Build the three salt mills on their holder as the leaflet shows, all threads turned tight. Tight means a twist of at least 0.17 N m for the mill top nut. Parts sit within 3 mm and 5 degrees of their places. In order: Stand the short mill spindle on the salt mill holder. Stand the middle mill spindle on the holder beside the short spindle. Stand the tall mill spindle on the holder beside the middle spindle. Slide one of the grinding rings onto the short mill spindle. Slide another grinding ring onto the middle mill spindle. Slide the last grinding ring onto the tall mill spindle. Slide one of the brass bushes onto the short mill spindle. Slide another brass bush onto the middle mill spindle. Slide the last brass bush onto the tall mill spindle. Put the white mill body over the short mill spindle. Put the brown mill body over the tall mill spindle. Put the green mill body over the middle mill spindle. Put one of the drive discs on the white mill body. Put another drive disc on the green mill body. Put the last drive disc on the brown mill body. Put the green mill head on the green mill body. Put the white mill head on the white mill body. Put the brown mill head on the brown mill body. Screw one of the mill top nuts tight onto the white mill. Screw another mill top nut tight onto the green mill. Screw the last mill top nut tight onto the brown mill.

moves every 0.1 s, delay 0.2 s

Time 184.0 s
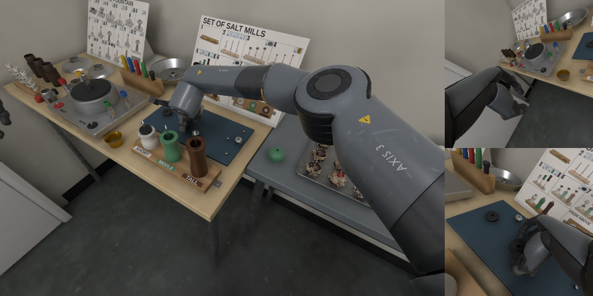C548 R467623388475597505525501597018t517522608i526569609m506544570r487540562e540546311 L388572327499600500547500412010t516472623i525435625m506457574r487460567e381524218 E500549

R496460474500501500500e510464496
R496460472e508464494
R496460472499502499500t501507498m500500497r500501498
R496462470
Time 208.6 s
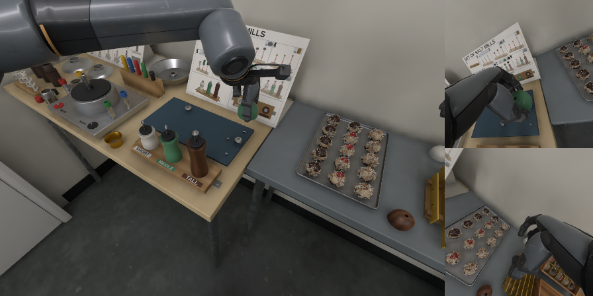C548 R614571328500600501548499588029t517515608i527577609m506544574r487540567e624539220 L514582355509600497476499403043t517485624i526426625m506425625r487458557e422525305 E500549

L448498497499502501500
L449498497
L449499497499502501500
L449500497500502501500e469500465
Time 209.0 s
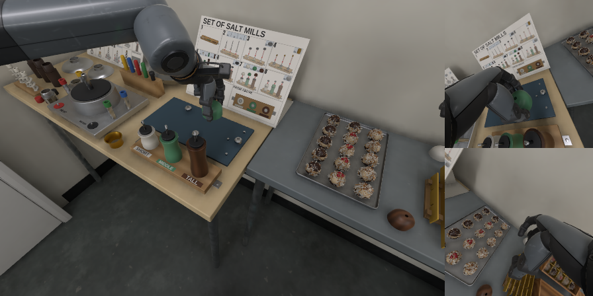C548 R614571328500600501548499588029t517515608i527577609m506544574r487540567e624539220 L491581354509600497474499404043t517485624i526426625m506425625r487458557e402526294 E500549

L449500497500502500500
L452501497
L465508498
L481514499
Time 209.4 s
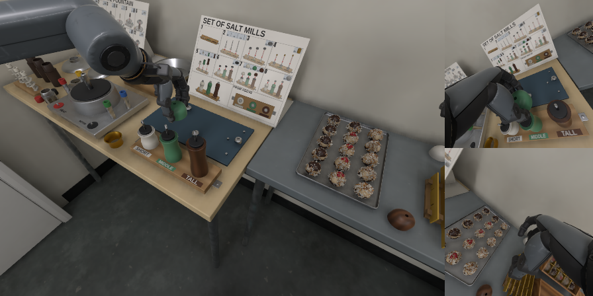C548 R614571328500600501548499588029t517515608i527577609m506544574r487540567e624539220 L469581352509600497471500404043t517485624i526426625m506425625r487458557e388527279 E500549

L493511500499501501500
hold
hold
hold
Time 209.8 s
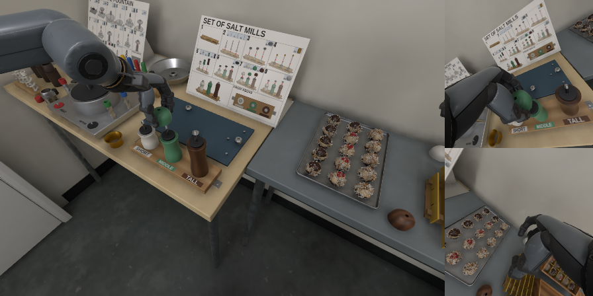C548 R614571328500600501548499588029t517515608i527577609m506544574r487540567e624539220 L462585352509600496470499405043t517485624i526426625m506425625r487458557e384528272 E500549

L501506500
L503512501
L504515502
L503514502
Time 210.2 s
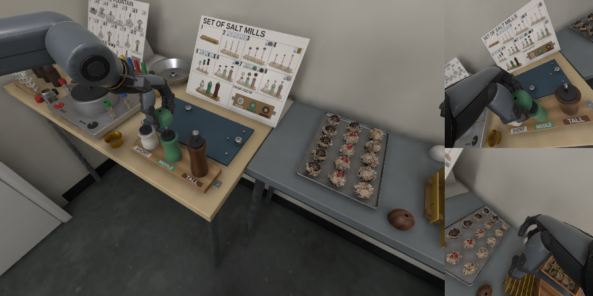C548 R614571328500600501548499588029t517515608i527577609m506544574r487540567e624539221 L462587352508600496470499405043t517485624i526426625m506425625r487458557e384529273 E500549

L502511501
L501508499
L500505499
hold
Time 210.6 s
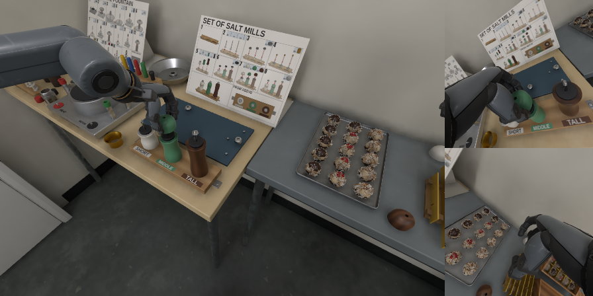C548 R614571328500600501548499588029t517515608i527577609m506544574r487540567e624539220 L464592352508600496470499405043t517485624i526426625m506425625r487458557e384530275 E500549

hold
hold
L500509500
L499517500
L499518500t502483498m500510497r500499500
